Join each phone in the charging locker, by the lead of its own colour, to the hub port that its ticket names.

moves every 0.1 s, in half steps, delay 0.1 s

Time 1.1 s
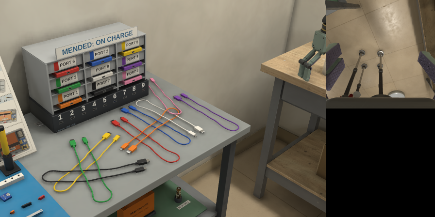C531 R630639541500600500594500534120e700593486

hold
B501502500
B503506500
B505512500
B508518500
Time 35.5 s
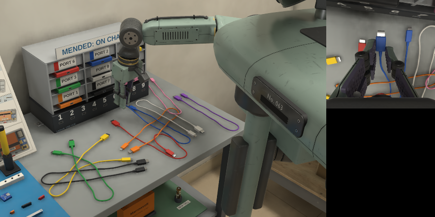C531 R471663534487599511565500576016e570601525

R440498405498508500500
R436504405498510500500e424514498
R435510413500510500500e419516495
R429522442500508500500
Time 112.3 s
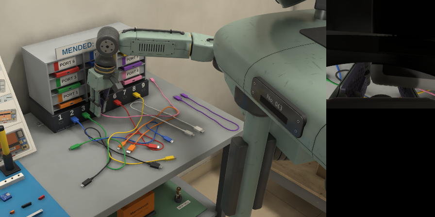C531 R452670533482598507569507572016e553616527

hold
hold
hold
R502490498498498496500
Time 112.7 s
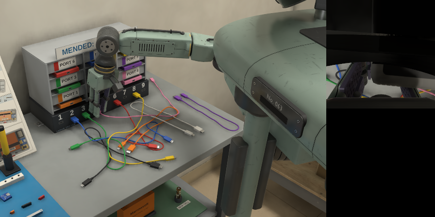C531 R452670533482598507569507572024e553616527

R507478493
R522460480500492498500
R543452460500486498522
R561456459500464498500e560484503
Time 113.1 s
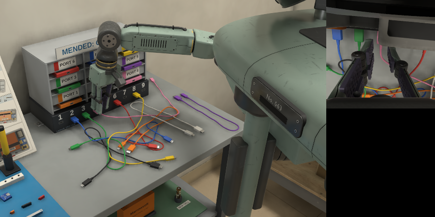C531 R456664530484599506566507574024e554614527

R574464468498436498500e568494502
R577474484498418500500e568508502
R572482496498414500500
R568488502500412500500
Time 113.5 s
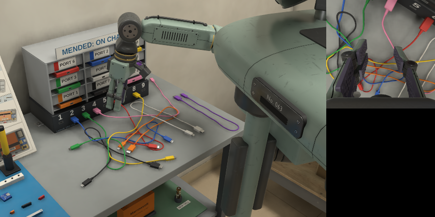C531 R471657524483599498526507596046e568613528

R566494503500408500500e546530500
R562498503500410500500e538526499
R562498503500410500500e532520497
R558500503498412500500e532504495
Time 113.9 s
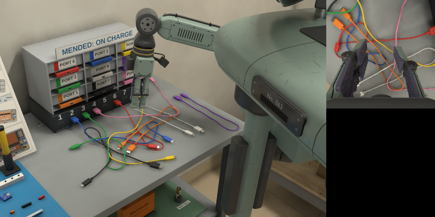C531 R485655525487599488460506591046e578619528

R558498503498410502500e535478491
R558498503500408502500e535468489
R558500501500412502500e533466487
R560500501498410502500e537456483
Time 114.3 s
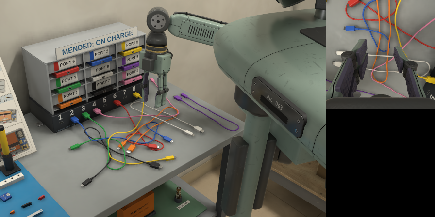C531 R497655525496598482412505547046e586617526

R562498501498410502500e537452481
R562500501498410504500e537464481
R566504503498412504500e542464476
R570514500496414502500e544482478
